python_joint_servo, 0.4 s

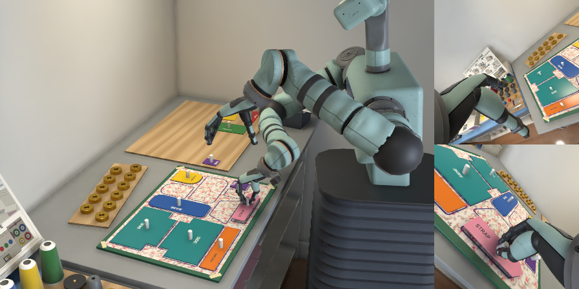R joints 70 6 -77 97 78 -139 162, 392 97 38, 0 -1 -100, 97 -23 0, 5, tips 13 29 104, 20 47 105, 5 48 105. L joints 2 105 37 117 124 -95 65, 418 375 372, 0 0 -100, -100 0 0, 81, tips 13 10 103, 18 -89 104, 3 -90 105. Torso joints 222. Base. Camera 328 1431 885, 10 -89 -44, -99 -12 0
right.servo_j([1.229, 0.097, -1.344, 1.695, 1.363, -2.426, 2.830])
right.gripper.move(0.005)
right.move_thumb(0.013, 0.029, 0.104)
right.move_index(0.020, 0.047, 0.105)
right.move_middle(0.005, 0.048, 0.105)
left.servo_j([0.043, 1.828, 0.644, 2.035, 2.171, -1.656, 1.129])
left.gripper.move(0.081)
left.move_thumb(0.013, 0.010, 0.103)
left.move_index(0.018, -0.089, 0.104)
left.move_middle(0.003, -0.090, 0.105)
torso.move(0.222)
base.move(0.000, 0.000, 0.000)

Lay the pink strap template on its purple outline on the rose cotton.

right.servo_j([1.228, 0.103, -1.343, 1.703, 1.365, -2.428, 2.831])
right.gripper.move(0.000)
right.move_thumb(0.013, 0.035, 0.103)
right.move_index(0.019, 0.043, 0.104)
right.move_middle(0.005, 0.046, 0.104)
